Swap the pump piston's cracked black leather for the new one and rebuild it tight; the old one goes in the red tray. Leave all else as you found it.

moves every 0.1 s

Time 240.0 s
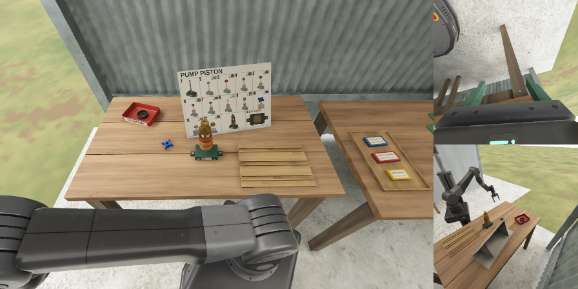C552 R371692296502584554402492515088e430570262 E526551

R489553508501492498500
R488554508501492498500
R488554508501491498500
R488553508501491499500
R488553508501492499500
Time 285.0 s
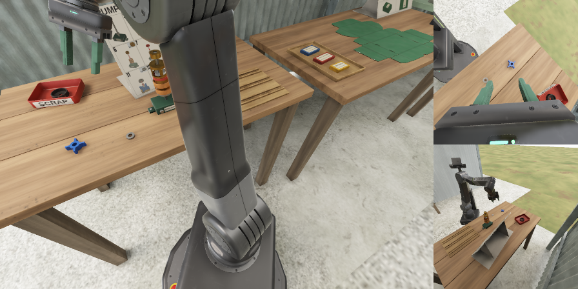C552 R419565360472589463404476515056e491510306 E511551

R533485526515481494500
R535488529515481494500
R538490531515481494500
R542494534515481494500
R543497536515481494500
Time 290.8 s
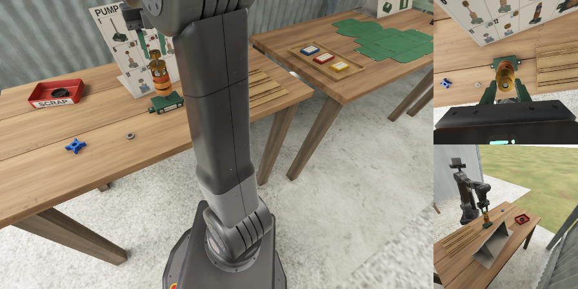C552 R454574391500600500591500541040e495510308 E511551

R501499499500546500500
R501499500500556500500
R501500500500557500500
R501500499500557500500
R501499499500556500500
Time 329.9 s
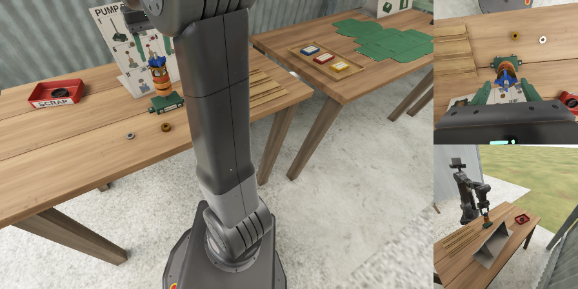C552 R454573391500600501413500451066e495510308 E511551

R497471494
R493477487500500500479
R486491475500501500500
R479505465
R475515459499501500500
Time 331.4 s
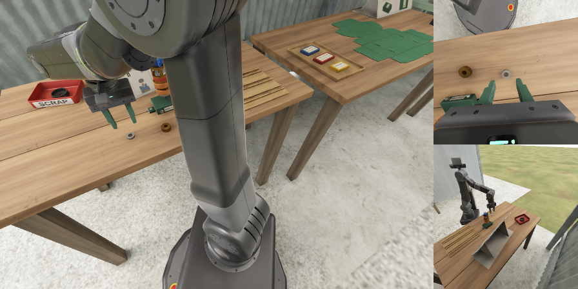C552 R431609353500600501411500455045e493509297 E511551

R500520499
R501509500
R501502500500500500500
hold
hold
hold
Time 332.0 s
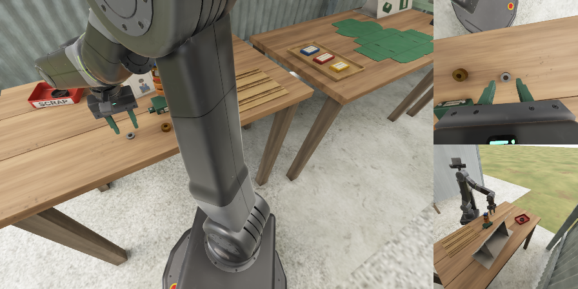C552 R431613353500600501411500455045e490509298 E511551

R501508499
R502516499
R502519499499500500500
R501516500
R501509500
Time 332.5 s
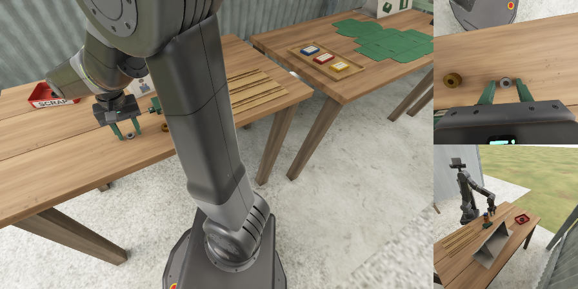C552 R431621353500600500411500455045e487510300 E511551

hold
hold
R500500500500500500460
R500500500500500500460
R501499500500500500460
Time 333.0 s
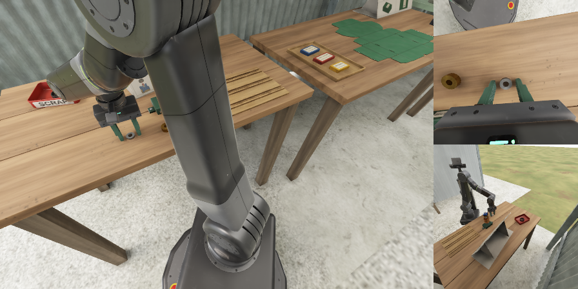C552 R431621353500600500411500455032e487511301 E511551

R501499500500500500460
R501500500500500500474
hold
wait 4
R501492499
R501484500
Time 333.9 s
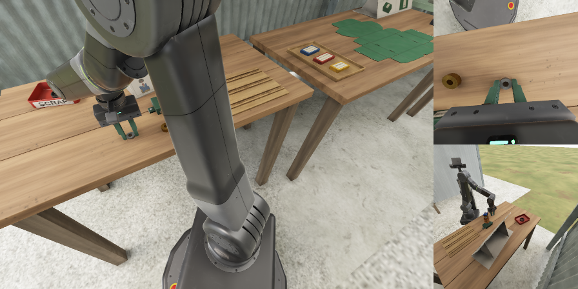C552 R431620353500600500411500455026e487510300 E511551

R501470500
R502458501
R503449503
R505446506
R507445510500500500500
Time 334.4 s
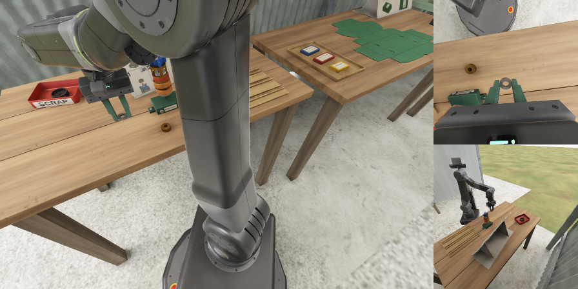C552 R432598354500600500411500455026e496508295 E511551

R510446514
R513449519500499500500
R516454525
R520460532500499500500
R524467537500498499500
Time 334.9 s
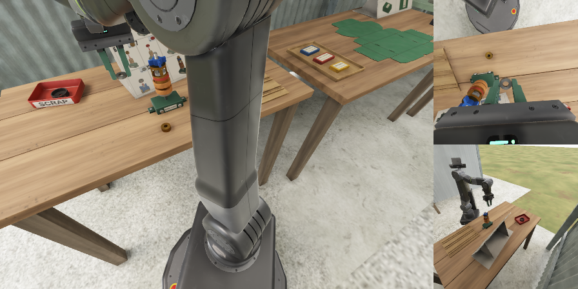C552 R439572366499600500411499454026e499508296 E511551

R527477542
R528486545501498500500
R528496543
R525503538500499500500
R517509525
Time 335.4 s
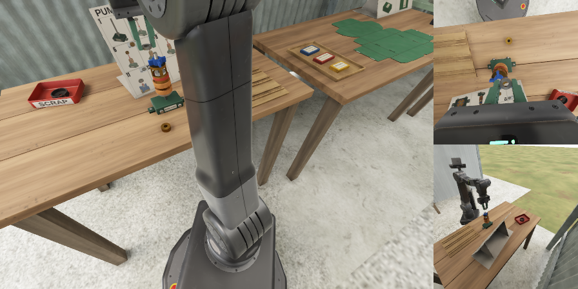C552 R452566388499600499413499451026e496510306 E511551

R508511512501499499500
R503507503
hold
hold
hold
R501503499
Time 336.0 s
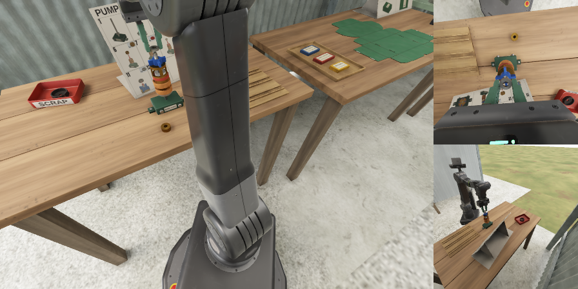C552 R454569391500600500413500451026e495510308 E511551

R501507499
R501510499
R501511499
R501511499
R501509499
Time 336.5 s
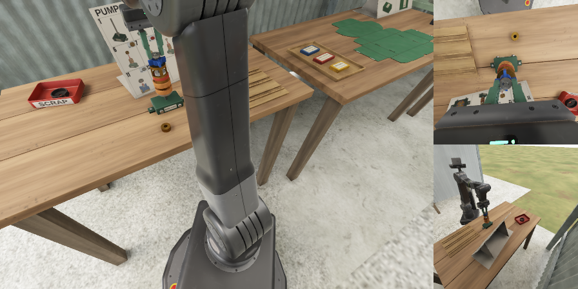C552 R454575391500600500413500451026e495510308 E511551

R501505500
R501501500
hold
hold
R501500499500500500513
hold
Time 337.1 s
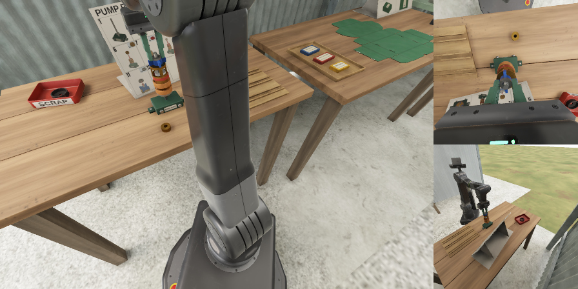C552 R454576391500600500413500451027e495510308 E511551

hold
hold
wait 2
R501497500
R501493500
R501486499
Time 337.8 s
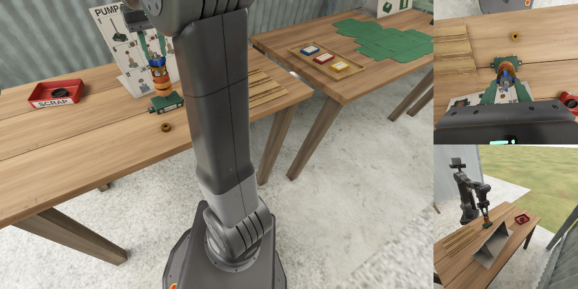C552 R454574391500600500413500451039e495510308 E511551

R501481498
R501478494
R502481487500501500511
R504494475
R505510465500502500500
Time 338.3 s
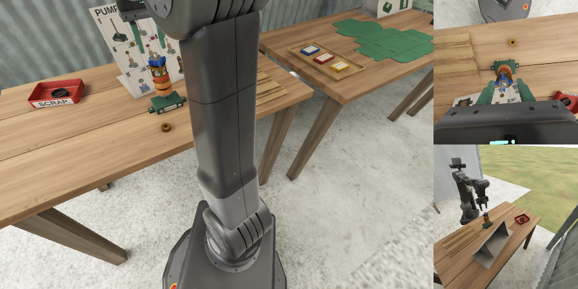C552 R455568384500600500412500452050e498509304 E511551

R505523460
R505532460500502501500
R505539465
R505544470500501500500
R503548477499501500500
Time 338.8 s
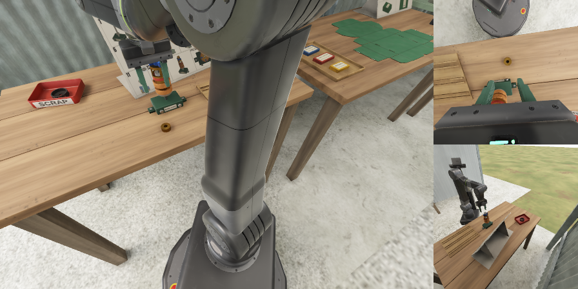C552 R458588366500600500411500454050e507507291 E511551

R502550483
R502548490500501500500
R502543494
R501532497
R501520499
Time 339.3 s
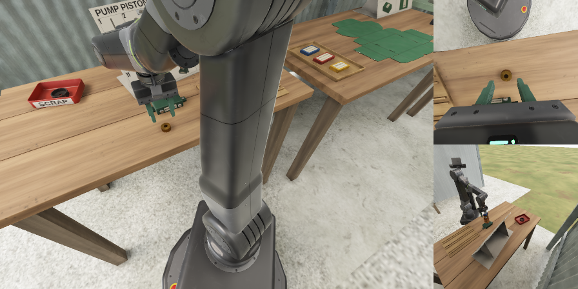C552 R458610362500600500411500455050e504507294 E511551

R501509499
hold
hold
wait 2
R500504500
R500509500
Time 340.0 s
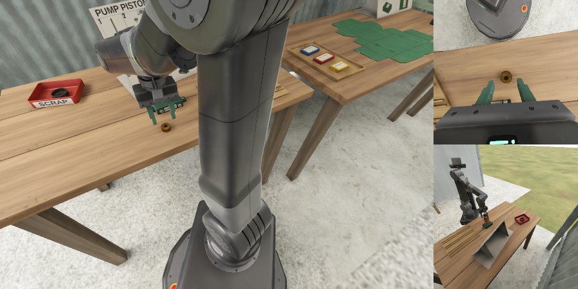C552 R458612361500600500411500455050e503507295 E511551

R500517499
R500521499
R500518500
R501511500
R501505499
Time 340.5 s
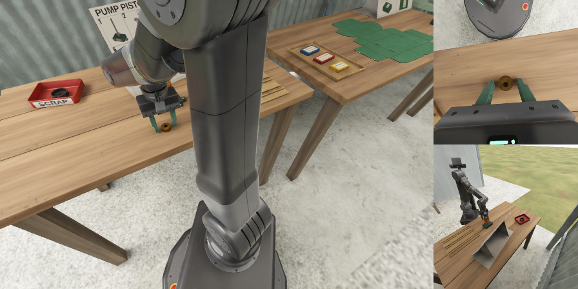C552 R458620361500600500411500455050e499508298 E511551

hold
hold
R501499500500500500460
R501499500500500500460
R501500500500500500460
hold
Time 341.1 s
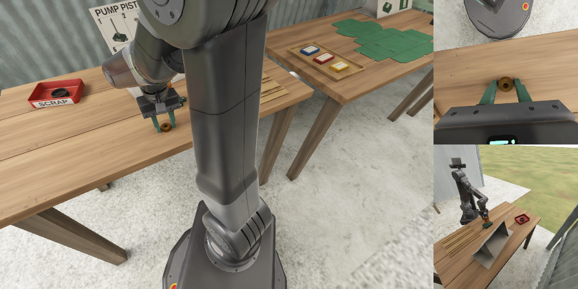C552 R458621361500600500411500455031e499508298 E511551

R501500500500500500460
hold
R500499500
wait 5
R501493500
R501484500
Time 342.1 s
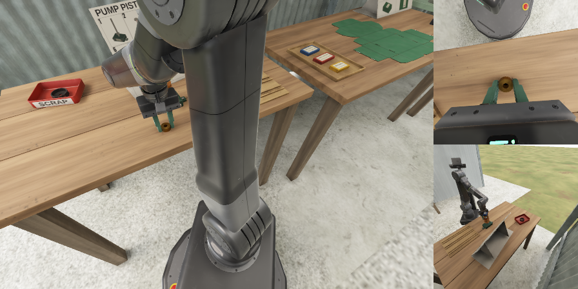C552 R458620361500600500411500455031e499508298 E511551

R501469500
R501456500
R500448502
R500445505
R500444508
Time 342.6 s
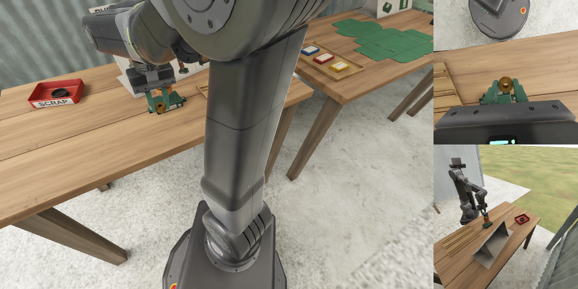C552 R458597363500600500411500455031e507507291 E511551

R499444511
R498446516
R498450523
R497458533
R496467541
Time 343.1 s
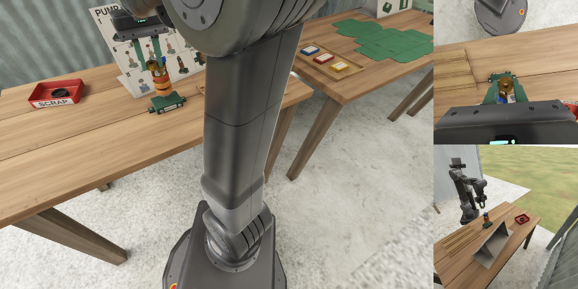C552 R457571371500600500411500455031e504507294 E511551

R495483546
R495498545
R497509531
R499512515
R500508504
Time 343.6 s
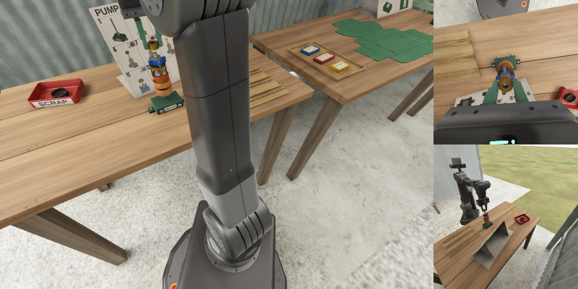C552 R454568391500600500411500455031e495510308 E511551

hold
hold
hold
R501503499
R501507499
R501508499
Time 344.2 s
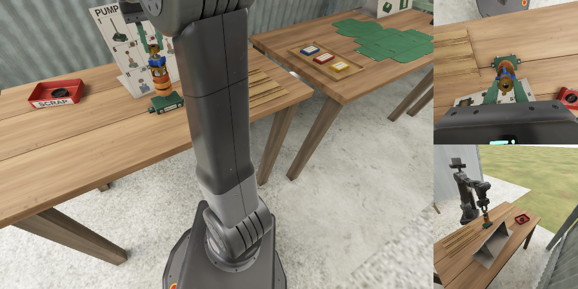C552 R454570391500600500411500455031e495510308 E511551

R501507499
R501504499
hold
hold
R501500500500522501500
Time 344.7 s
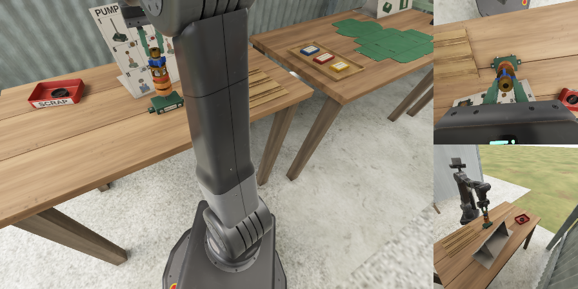C552 R454572391500600500411500455030e495510308 E511551

R501501500500544501500
R501501500500553500500
R501501500500554500500
R501501500500554500500
R501501500501554500500
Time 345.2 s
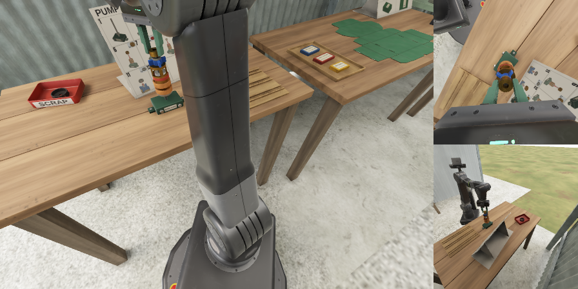C552 R454572391500600500409500542030e495510308 E511551

R501501500501555500500
R501501500500555500500
R501500500500554500500
R501500500500554500500
R501500500501555500500
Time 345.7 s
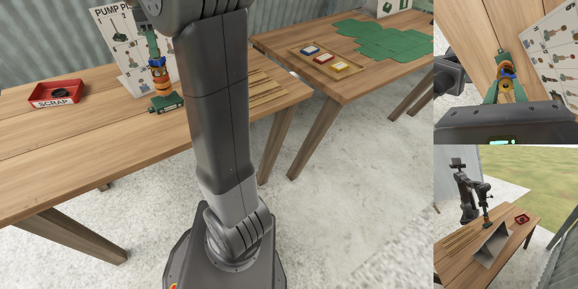C552 R454572391501600500487500599030e495510308 E511551

R501500500501554500500
R501500500500554500500
R501501500501550500510
R501501500501532500500
hold
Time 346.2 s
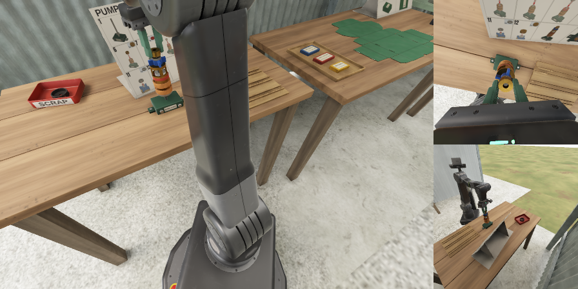C552 R454573391501600500567500574030e495510309 E511551

R501501500500502500500
hold
hold
hold
hold
R501499499500477500500
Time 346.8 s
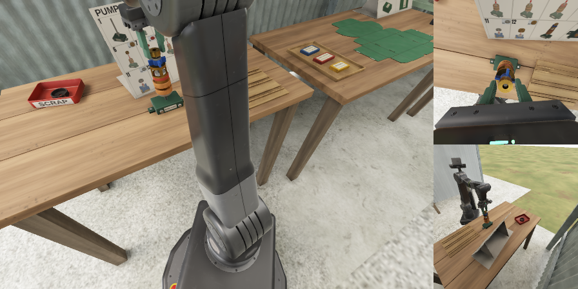C552 R454573391501600500568500573040e495510309 E511551

R501499499500453500500
R501499499500444500500
R501499500500444500500
R501499500500444501500
R501499499500443501500
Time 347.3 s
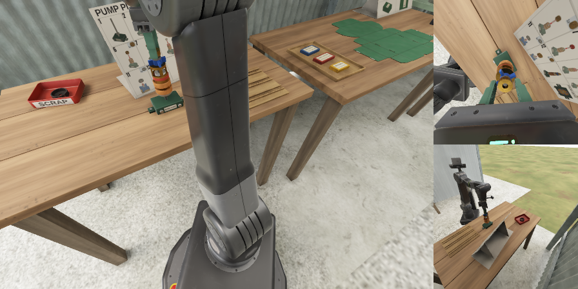C552 R454573391500600500480500598040e495510308 E511551

R501499499500443500500
R500500499500444500500
R500500499500444500500
R501499499500443500500
R501499499500443500500
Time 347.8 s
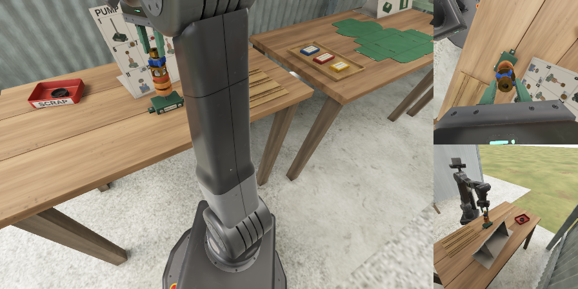C552 R454573391500600500405500532040e495510308 E511551

R501499500500444500500
R501500500500444500500
R501500499500444500500
R501499499500443500500
R501499499500443500500
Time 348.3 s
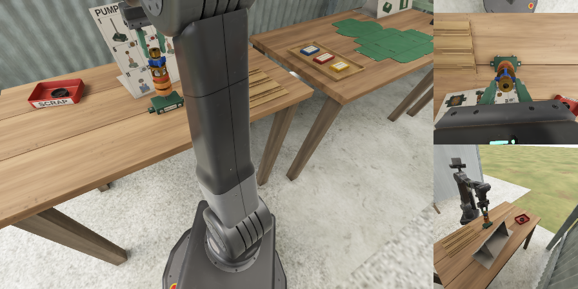C552 R454573391500600500425500434040e495510308 E511551

R501499499500444500500
R501500499500444500500
R501500500500443500500
R501500500500443500500
R501499499500444500500
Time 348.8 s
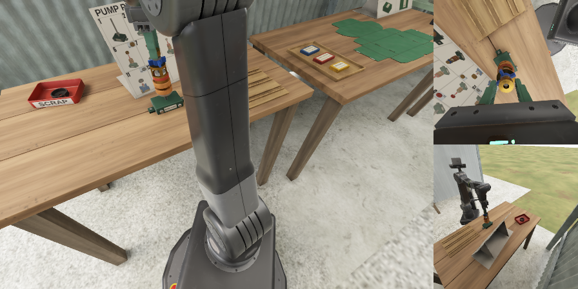C552 R454573391500600499519499402040e495510309 E511551

R501499499500444500500
R501499499500444500500
R501500499500443500500
R501500499500443500500
R501499500500444501500
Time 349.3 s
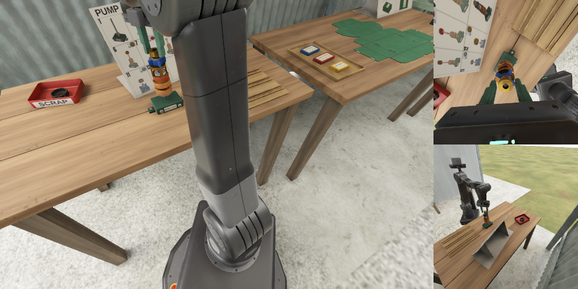C552 R454573391501600499594499467040e495510309 E511551

R500499500500444501500
R501499499500447500460
R501499499500466500500
hold
hold
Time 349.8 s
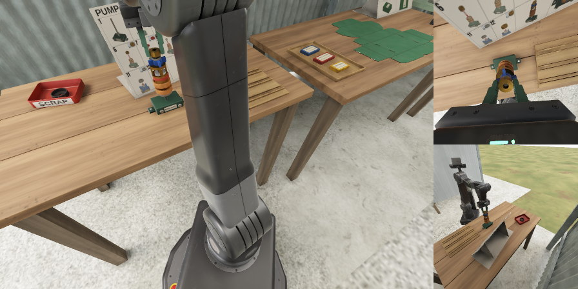C552 R454573391501600500593499537031e495510309 E511551

R501500500501504500500
R501500500501525500500
R501500500500548500500
R501500500500559500500
R501500500500561500500
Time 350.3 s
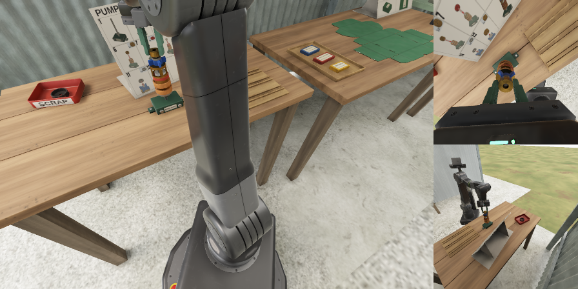C552 R454573391501600499598499480031e495510309 E511551

R501500500501561500500
R501500500501561500500
R501500500500561500500
R501500500500561500500
R501500500500561500500
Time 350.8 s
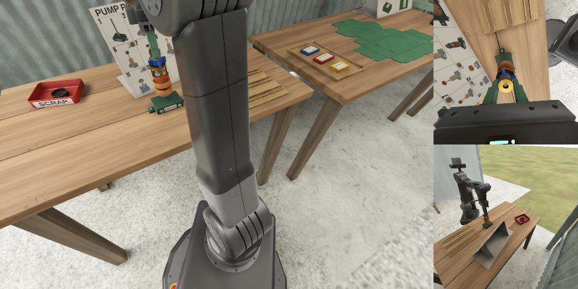C552 R454573391500600499524499403031e495510309 E511551

R501500500500561500500
R501499500501561500500
R501499500500560500500
R501499500500560500500
R501499500501561500500
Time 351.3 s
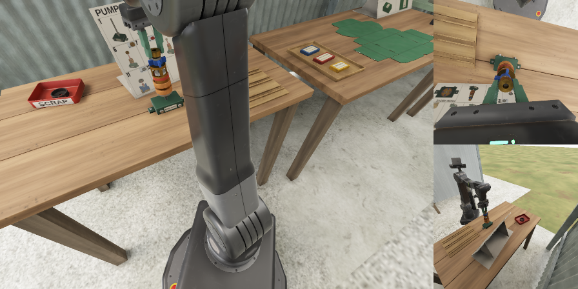C552 R454573391500600499424500436031e495510309 E511551

R501499500501561500500
R501499500500561500500
R501499500500561500500
R501499500500561500500
R501499500501561500500
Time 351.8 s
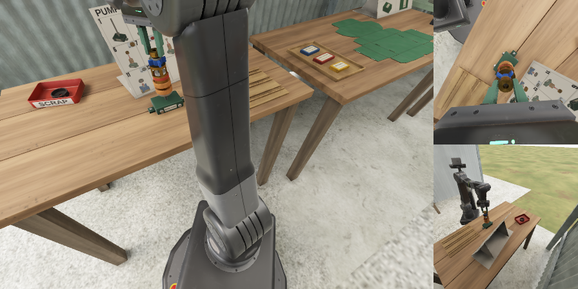C552 R454573391500600500409500541031e495510308 E511551

R501499500501561499500
R501499500500561500500
R501499500500561500500
R501499500500561500500
R501499500500561500500
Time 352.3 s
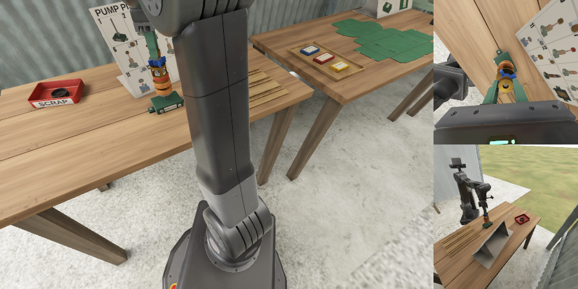C552 R454573391500600500498500600031e495510308 E511551

R501499500500561500500
R501499500500557500510
R501499500500536500500
R501499500500513500500
hold
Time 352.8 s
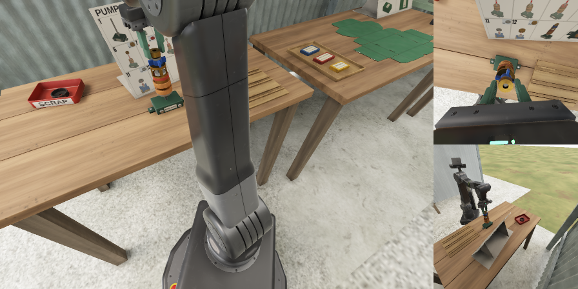C552 R454573391500600500568500573038e495510309 E511551

R501500499500500500500
hold
hold
hold
R501499499500477500500
R501499500500453500500
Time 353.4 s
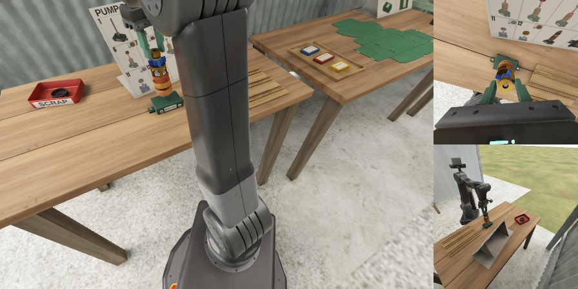C552 R454573391501600500550500586041e495510308 E511551

R501499500500444500500
R501500499500444500500
R501500499500444500500
R501499499500443500500
R501499499500443500500
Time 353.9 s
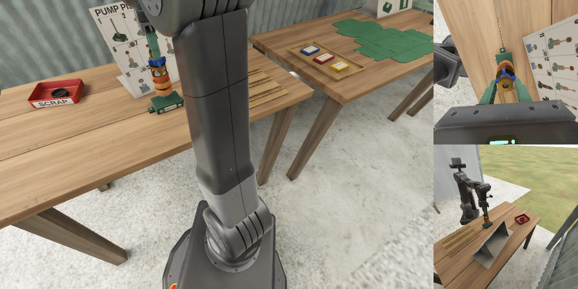C552 R454573391501600500450500587041e495510308 E511551

R501499499500444500500
R501499499500444500500
R501499500499443500500
R501500500499443500500
R500500499500444500500
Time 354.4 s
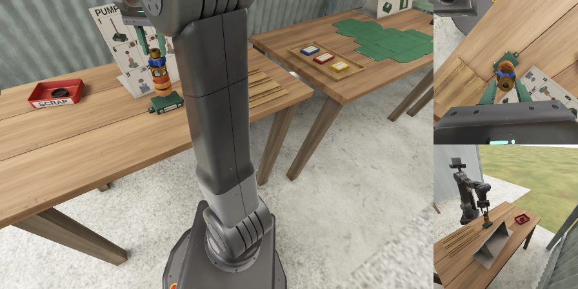C552 R454573391500600500400500501041e495510308 E511551

R500499499500444500500
R501499499500444500500
R501500500500443500500
R501499499500443500500
R501499499500444500500
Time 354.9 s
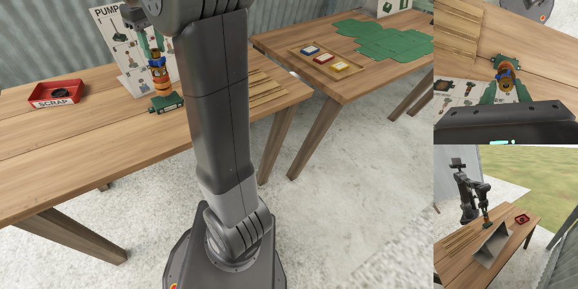C552 R454573391500600500449500414041e495510308 E511551

R501499499500444500500
R501500499500444500500
R501500499500443500500
R501499499500443500500
R501499500500444500500
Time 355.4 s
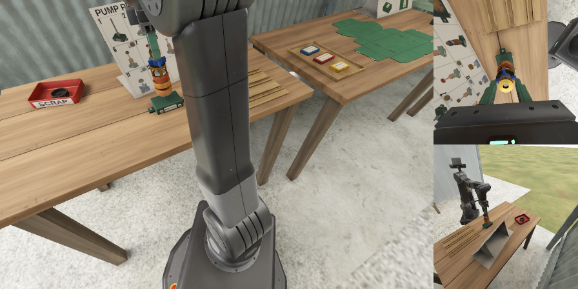C552 R454573391500600500548500413041e495510308 E511551

R501499500500444500500
R501500499500443500500
R501499499500443500500
R501499499500444500500
R501499500500444500500
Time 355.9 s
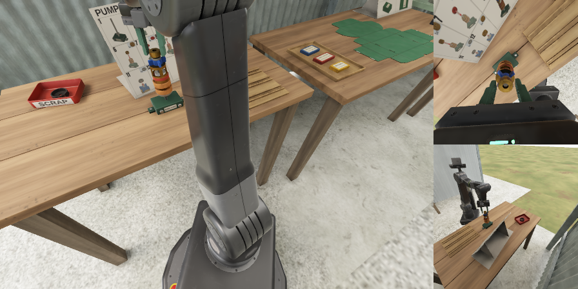C552 R454573391501600500600499498041e495510309 E511551

R501500500500447500460
R500500499500467500500
R500500499500488500500
R501499499
hold
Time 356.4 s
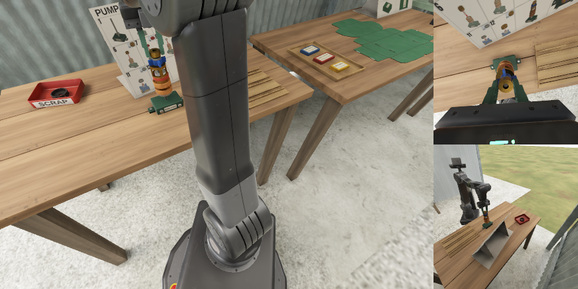C552 R454573391501600500593499537031e495510309 E511551

hold
R501499499500504500500
R501499499500525500500
R501499499500548500500
R501499499500559500500
